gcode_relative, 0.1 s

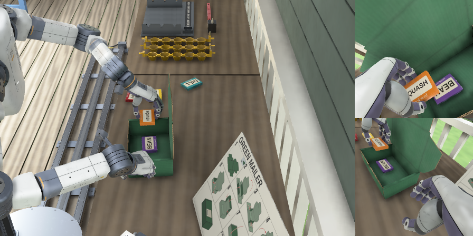R 457 -302 129, -20 37 -91, 88 47 0, 46, tips 15 16 124, 21 77 125, 4 77 125, -12 77 121, -28 80 109. L 544 4 118, 0 0 -100, -99 15 0, 51, tips 15 -13 124, 21 -78 125, 4 -78 126, -13 -78 121, -28 -73 109. Base. Camera 408 -1395 1135, 14 79 -59, 98 -18 -1

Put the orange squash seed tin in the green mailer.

T2 G91 G1 X-3.7 Y-26.2 Z-1.5 A0.0 B0.0 C0.2 S36.1
